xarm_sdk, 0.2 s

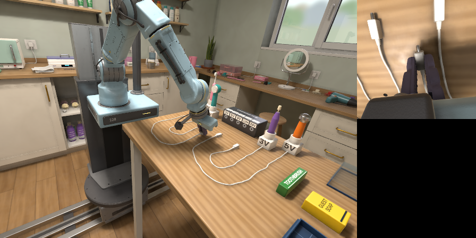R 532 217 28, -3 39 -92, 100 5 -1, 12. Base. Camera 969 -250 366, -72 55 -42, 58 81 8
arm.set_servo_cartesian([532.4, 216.9, 28.3, -179.6, -23.3, 92.8])
arm.set_gripper_position(136)
base.move(0.0, 0.0, 0.0)

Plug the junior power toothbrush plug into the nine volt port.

arm.set_servo_cartesian([541.4, 245.4, 41.3, -179.5, -23.3, 92.3])
arm.set_gripper_position(1)
base.move(0.0, 0.2, 0.0)
